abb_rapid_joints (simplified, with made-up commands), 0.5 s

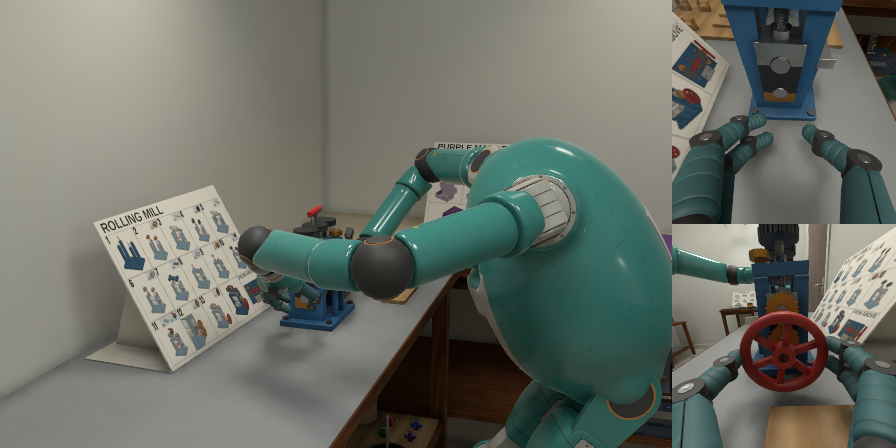R joints 66 87 -81 108 31 50 120, 441 -171 861, 25 97 2, 97 -25 0, 87, tips 0 -53 146, 12 51 147, -12 51 147. L joints 88 64 -62 93 -54 64 -159, 500 77 868, -20 -71 -68, -96 27 0, 35, tips 0 29 146, 12 -27 147, -12 -19 147. Torso joints 393. Base. Camera 313 1592 1369, 7 -97 -22, -100 -7 -1
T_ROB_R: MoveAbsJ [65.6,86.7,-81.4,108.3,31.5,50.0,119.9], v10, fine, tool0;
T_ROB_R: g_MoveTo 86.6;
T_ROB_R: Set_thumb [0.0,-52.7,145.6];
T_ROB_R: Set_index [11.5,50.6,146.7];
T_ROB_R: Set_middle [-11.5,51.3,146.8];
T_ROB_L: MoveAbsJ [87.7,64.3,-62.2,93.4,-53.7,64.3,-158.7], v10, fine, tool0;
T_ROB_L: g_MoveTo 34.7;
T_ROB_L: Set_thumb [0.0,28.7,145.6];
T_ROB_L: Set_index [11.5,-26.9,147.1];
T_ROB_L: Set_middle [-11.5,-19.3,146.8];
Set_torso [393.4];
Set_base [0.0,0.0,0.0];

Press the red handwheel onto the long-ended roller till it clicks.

T_ROB_R: g_MoveTo 71.6;
T_ROB_R: Set_thumb [0.0,-13.6,138.6];
T_ROB_R: Set_index [11.5,19.5,142.8];
T_ROB_R: Set_middle [-11.5,21.1,143.0];
T_ROB_L: MoveAbsJ [85.9,62.9,-61.6,93.2,-53.0,62.5,-159.6], v30, fine, tool0;
T_ROB_L: g_MoveTo 16.1;
T_ROB_L: Set_thumb [0.0,19.2,145.5];
T_ROB_L: Set_index [11.5,-15.9,147.1];
T_ROB_L: Set_middle [-11.5,-9.1,146.8];
